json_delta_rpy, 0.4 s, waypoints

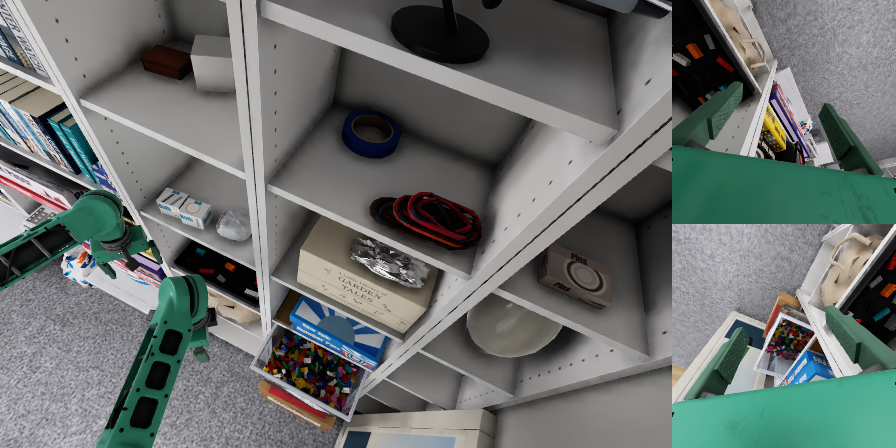R 306 -124 973, 0 3 -100, 76 65 2, 104. L 378 140 973, 0 0 -100, -78 63 0, 104. Base. Camera 156 -421 1857, 57 14 -81, 41 -90 14

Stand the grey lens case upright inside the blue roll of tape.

{"right": {"position": {"x": 11.1, "y": -7.5, "z": 51.4}, "rotation": {"roll": -5.9, "pitch": -5.4, "yaw": 22.2}}, "left": {"position": {"x": 0.1, "y": -0.8, "z": 0.0}, "rotation": {"roll": 0.1, "pitch": 0.0, "yaw": 0.0}}, "base": {"forward": 0.1, "left": -1.4, "turn_left": 0.0}}
